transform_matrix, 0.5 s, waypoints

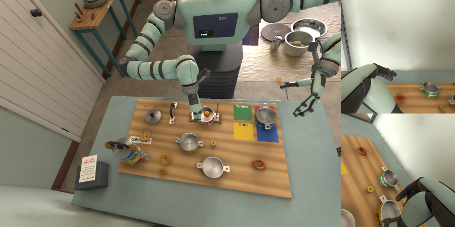R 517 -44 167, -1 0 -100, 96 27 -1, 26, tips 13 13 105, 12 66 106, 5 36 62. L 481 263 246, 20 -74 -64, -97 -23 -4, 81, tips 13 17 100, 18 -95 102, 3 -95 102. Base. Camera 835 16 775, -44 -25 -86, -17 97 -19
right matrix: -0.270 0.963 -0.008 0.517 0.963 0.270 -0.002 -0.044 0.000 -0.009 -1.000 0.167; gripper: 0.026; thumb: 0.013 0.013 0.105; index: 0.012 0.066 0.106; middle: 0.005 0.036 0.062
left matrix: 0.120 -0.973 0.198 0.481 -0.629 -0.229 -0.743 0.263 0.768 -0.035 -0.640 0.246; gripper: 0.081; thumb: 0.013 0.017 0.100; index: 0.018 -0.095 0.102; middle: 0.003 -0.095 0.102
base: 0.000 0.000 0.000

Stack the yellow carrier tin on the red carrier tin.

right matrix: 0.057 0.998 0.001 0.598 0.998 -0.057 -0.005 -0.079 -0.005 0.002 -1.000 0.097
left matrix: 0.120 -0.973 0.198 0.481 -0.629 -0.229 -0.743 0.263 0.768 -0.035 -0.639 0.246; index: 0.018 -0.097 0.100; middle: 0.003 -0.096 0.102
